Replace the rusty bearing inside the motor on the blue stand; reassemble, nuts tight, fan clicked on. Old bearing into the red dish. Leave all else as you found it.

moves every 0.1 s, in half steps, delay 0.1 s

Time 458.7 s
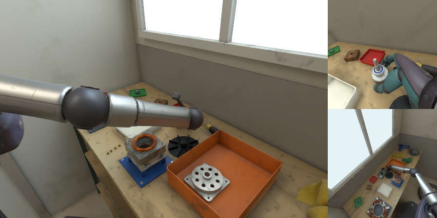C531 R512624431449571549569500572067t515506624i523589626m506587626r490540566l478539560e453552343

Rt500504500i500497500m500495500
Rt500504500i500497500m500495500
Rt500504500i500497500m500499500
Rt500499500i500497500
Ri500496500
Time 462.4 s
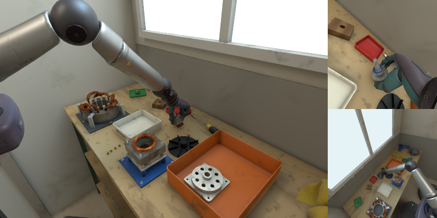C531 R510623432501600498569501572051t517514625i523580625m506579625r490543556l478542551e448507370

R497492507452500447500
R498490510452500445500
R500492511452500447500t500536489
R499496513455498449500
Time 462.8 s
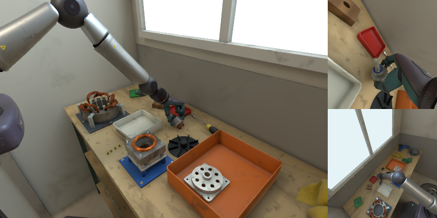C531 R510624432525593473570502572050t518515625i524581625m506579625r490543556l478542551e428505408

R498498514461498456500
R498502514468498464500
R497502512477498472500
R498502505486498483500t499536490
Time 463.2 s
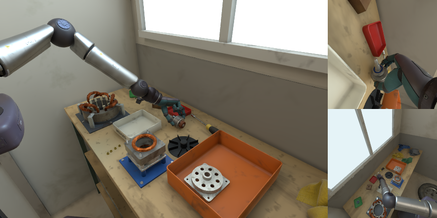C531 R510624432545577455570501572050t518514624i524580625m506579625r490543556l478542551e403524432

hold
hold
hold
R498496499498500499500
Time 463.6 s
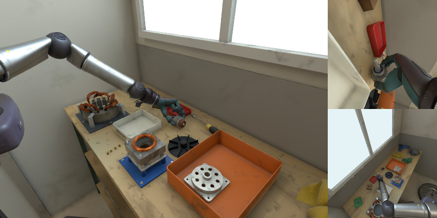C531 R510625433551571452569500572050t517514624i524580625m506579625r490543556l478542551e395534436

Rt498536490
hold
hold
R499496497
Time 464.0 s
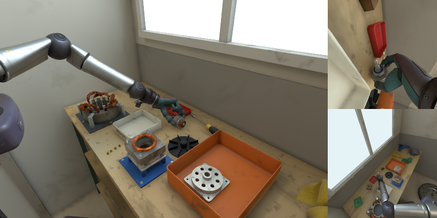C531 R510625433551571451569500572050t516514624i524580625m506579625r490543556l478542551e395535436

R499498497
R499500497
R499502497
R499502497
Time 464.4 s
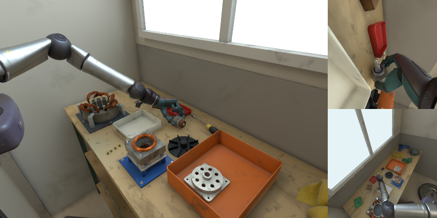C531 R510626433551571451569500572050t516514624i524580625m506579625r490543556l478542551e395535436

R499502497
R499502497
R499504497
R499504497
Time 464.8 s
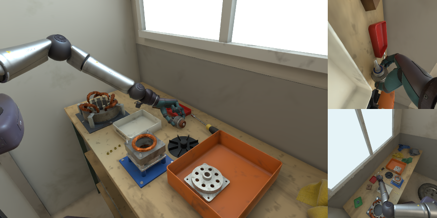C531 R510626433551571451569500572050t515514624i524580625m506579625r490543556l478542551e395536436

R499496497
hold
hold
hold
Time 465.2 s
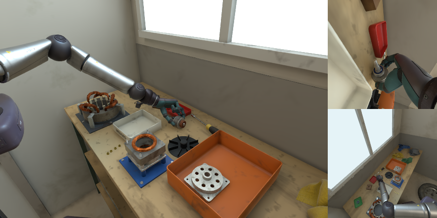C531 R510626433551571451569500572050t514515624i524580625m506580625r490543556l478542551e394536436

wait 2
R502498496t501528494i499486498m500486497
Rt500510499i500495500m500495499
Rt500499500i500501500m500501500
Rt500497500i500503500m500503500
Rt500496500i499505500m500505500
Rt500485499i499515500m500516500r500499502l500499504
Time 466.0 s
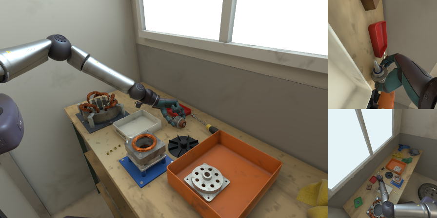C531 R510626433551571451569500572055t514512624i524582625m506581625r490543556l478542551e395536436

Rt501487499i500511500m500511500r500498506l500499503
Rt501492500i500505500m500506500r500499504l501498506
Rt501500501l501500503
Rt500502501m500499500r500500502l500500503
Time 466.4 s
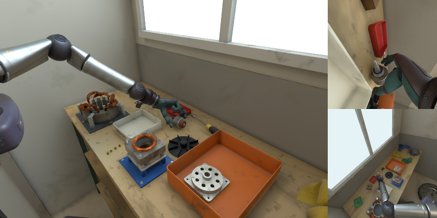C531 R511626433551571451569500572080t515499624i524594626m506594625r490541561l478540555e395536436

R499498497504500502500t500502500l500500502
R501496494514500513500r500500502
R505492489527500528500r500500502
R508486486537502539500r500500502l501500501
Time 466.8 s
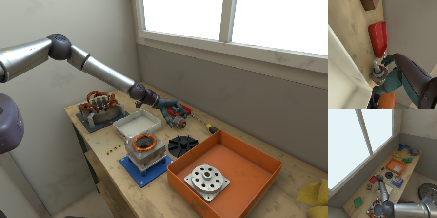C531 R510626433550572452569500572077t515501624i524593626m506593626r490541563l478540558e396534436

R510482487543500546500r500500502
R510478492546500548500
R511474494548498548500r500499501l500499501
R513474495549498547500r500499501
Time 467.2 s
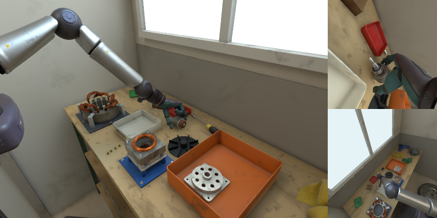C531 R510627431532589466570502571077t515501624i524593626m506593626r490541565l479540559e420511418

R516474494550500545500
R517476492550500545500
R520480489556502552500e603584239
R521486488562500561500
